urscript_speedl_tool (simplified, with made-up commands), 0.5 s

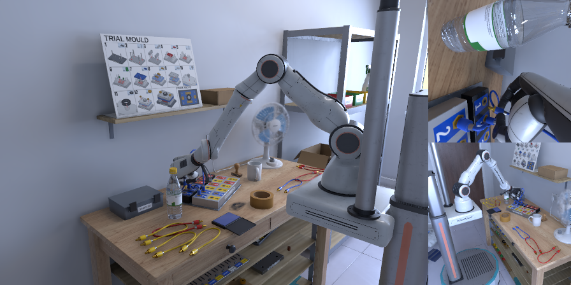R -139 567 1416, 5 72 69, -99 10 -3, 0, tips 21 52 152, 26 81 156, 9 64 89, -14 61 79, -31 59 72. Base. Camera 641, 0 25 97, 100 0 0

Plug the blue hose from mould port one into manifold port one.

speedl(in_tool([0.001, 0.013, -0.008, -0.41, -0.21, -0.08]), a=5)
rq_move(255)
set_thumb([0.000, 0.000, 0.000])
set_index([0.000, 0.000, 0.000])
set_middle([0.000, 0.000, 0.000])
set_ring([0.000, 0.000, 0.000])
set_little([0.000, 0.000, 0.000])
set_base([0.000, 0.000, 0.000])
